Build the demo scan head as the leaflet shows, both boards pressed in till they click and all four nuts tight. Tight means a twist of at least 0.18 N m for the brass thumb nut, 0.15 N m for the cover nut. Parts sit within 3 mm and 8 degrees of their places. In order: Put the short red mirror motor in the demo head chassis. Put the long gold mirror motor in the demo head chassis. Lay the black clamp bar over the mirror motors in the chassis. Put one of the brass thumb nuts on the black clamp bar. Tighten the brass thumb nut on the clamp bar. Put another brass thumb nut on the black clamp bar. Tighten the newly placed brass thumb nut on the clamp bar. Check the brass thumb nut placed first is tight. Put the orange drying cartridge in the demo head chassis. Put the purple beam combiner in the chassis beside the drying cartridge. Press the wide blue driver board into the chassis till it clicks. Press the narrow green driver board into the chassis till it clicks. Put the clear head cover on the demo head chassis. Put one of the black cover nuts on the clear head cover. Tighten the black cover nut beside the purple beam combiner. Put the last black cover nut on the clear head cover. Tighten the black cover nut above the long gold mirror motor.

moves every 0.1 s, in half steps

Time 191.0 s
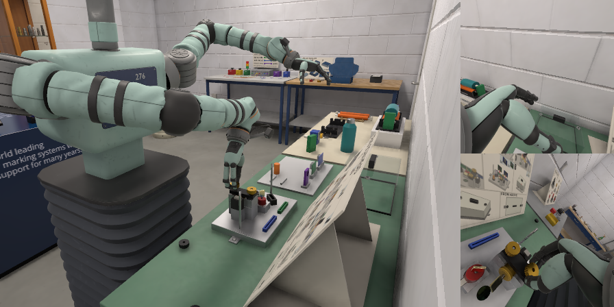C521 R503592428500600500448500414019t511522604i520554606m506554605e474533391 L573534501511564424401500485081t513509604i518414605m504412605e478492557

R501496502500600500500
R500496500500598500500e500506494
R500496500500598500500
R499496498500600500500t503509498i498491497m499494498
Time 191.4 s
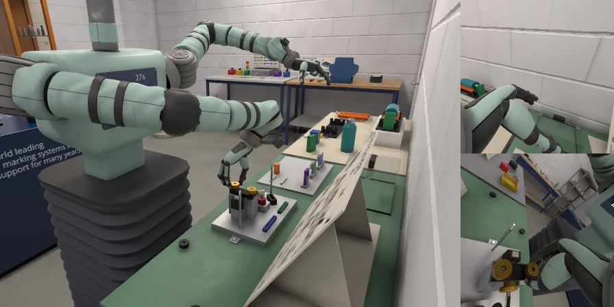C521 R503592428500600499404499473019t511523604i521555606m506555605e474533389 L573535501511564424401500485081t513509604i518414605m504412605e478492557

R501496497502600499500
R500496496502600499500
R499496496502600499500
R498498494502600499500
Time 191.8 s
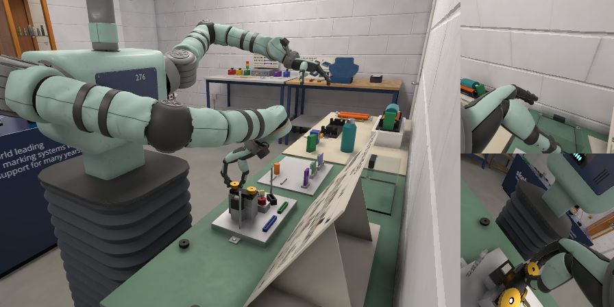C521 R503592428500600499412500548019t512523604i520555606m505555605e472537372 L573535501511564424401500485081t513509604i518414605m504412605e477492557

R498498494500600500500
R498496494500600500500
R496496495501600497500
R495498493501600497500e461490425
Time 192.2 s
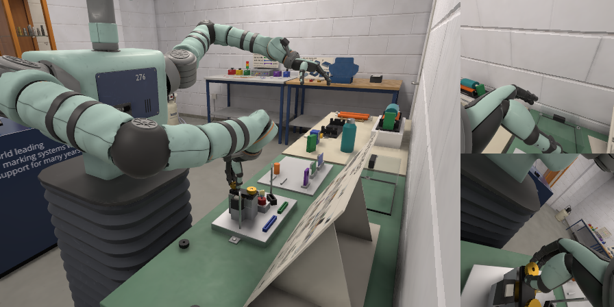C521 R503593428499600499470501595019t512523604i520555606m505554605e464540354 L573535501511564424401500485081t513509604i518414605m504412605e477492557

R495498493502600499500
R496498495501600497500
R492498496501600497500e486470469
R490498495502598499500
